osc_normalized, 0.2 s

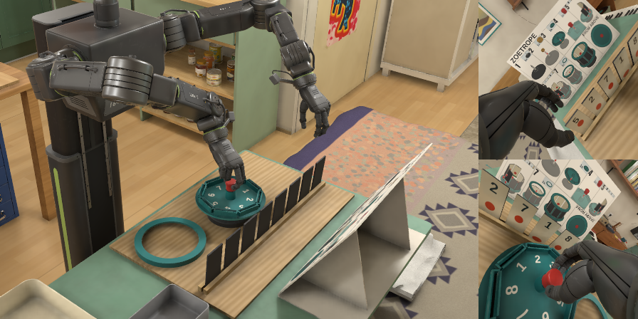R 469 4 111, -1 1 -100, 97 -24 -1, 23, tips 12 21 104, 20 57 105, 5 57 105, -8 35 47, -18 35 43. L 557 241 196, 0 0 -100, -97 26 0, 40, tips 13 -13 105, 20 -65 106, 5 -65 106, -9 -34 55, -18 -33 50. Base. Camera 1185 -995 943, -48 70 -53, 81 59 4

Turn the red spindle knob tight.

[0.009, 0.001, -0.001, 0.008, 0.000, -0.290, 0.79, 0.007, 0.005, -0.005, 0.000, 0.000, 0.000, 0.000, 0.000, 0.000, 0.000, 0.000, 0.000, 0.000, 0.000, 0.000, -0.002, 0.004, 0.000, 0.000, 0.000, 0.000, 0.02, 0.000, 0.000, 0.000, 0.000, 0.000, 0.000, 0.000, 0.000, 0.000, 0.000, 0.000, 0.000, 0.000, 0.000, 0.000, 0.000, 0.000, 0.000]
